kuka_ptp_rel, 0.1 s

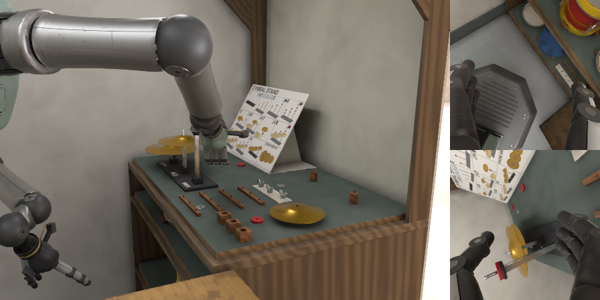R joints 95 74 -124 112 1 -10 -96, 635 -285 967, 77 43 -48, -41 -24 -88, 86, tips 0 -53 145, 23 51 147, 0 51 147, -23 51 147. L joints 16 -3 -95 82 -68 -107 -84, 208 -81 650, 53 15 -83, 37 -93 6, 126, tips 0 76 145, 23 -74 147, 0 -74 147, -23 -74 147. Torso joints 741. Base. Camera -338 -1071 1254, 76 60 -24, 62 -79 -1

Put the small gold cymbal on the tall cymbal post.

R: GRIP(86.9)
SET_base({forward 1.5, left 3.6, turn_left -2.00})
